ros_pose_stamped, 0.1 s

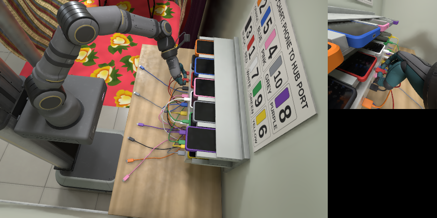R 527 171 150, 59 -4 -81, -5 -100 1, 3, tips 15 27 90, 15 48 92, 5 38 53. Base. Camera 459 -325 832, -1 46 -89, 99 10 4
pose: {position: {x: 0.5270, y: 0.1709, z: 0.1496}, orientation: {x: 0.950, y: -0.023, z: 0.312, w: 0.012}}
gripper: {position: 0.0035}
thumb: {thumb_x: 0.0148, thumb_y: 0.0268, thumb_z: 0.0904}
index: {index_x: 0.0152, index_y: 0.0482, index_z: 0.0920}
middle: {middle_x: 0.0052, middle_y: 0.0377, middle_z: 0.0530}
base: {forward: 0.0000, left: 0.0000, turn_left: 0.000}

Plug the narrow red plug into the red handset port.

pose: {position: {x: 0.5219, y: 0.1709, z: 0.1492}, orientation: {x: 0.950, y: -0.023, z: 0.311, w: 0.013}}
gripper: {position: 0.0000}
thumb: {thumb_x: 0.0158, thumb_y: 0.0313, thumb_z: 0.0888}
index: {index_x: 0.0162, index_y: 0.0437, index_z: 0.0895}
middle: {middle_x: 0.0052, middle_y: 0.0377, middle_z: 0.0529}
base: {forward: -0.0001, left: 0.0000, turn_left: 0.000}
